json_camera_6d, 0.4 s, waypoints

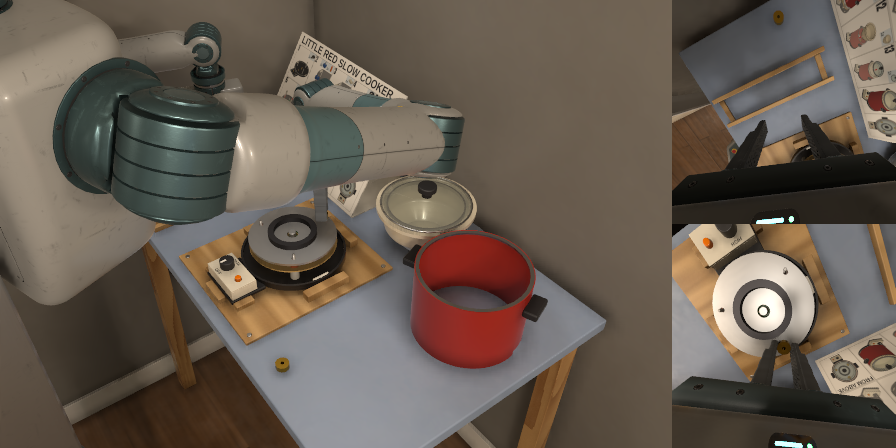R -30 -29 1384, 2 77 64, 4 -64 77, 25. L -256 -155 1464, 2 77 64, 95 -22 23, 64. Base. Camera 961, -2 -77 -64
{"right": {"position": [-0.030, -0.029, 1.384], "rotation": [-0.999, -0.011, 0.045, 0.042, -0.640, 0.768], "gripper": 0.025}, "left": {"position": [-0.256, -0.155, 1.464], "rotation": [-0.319, -0.605, 0.730, 0.947, -0.221, 0.232], "gripper": 0.064}, "base": [0.000, 0.000, 0.000]}

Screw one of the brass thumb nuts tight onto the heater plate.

{"right": {"position": [-0.030, -0.027, 1.388], "rotation": [-0.959, 0.197, -0.206, -0.284, -0.607, 0.742], "gripper": 0.040}, "left": {"position": [-0.256, -0.155, 1.464], "rotation": [-0.319, -0.605, 0.730, 0.947, -0.221, 0.232], "gripper": 0.064}, "base": [0.000, 0.000, 0.000]}
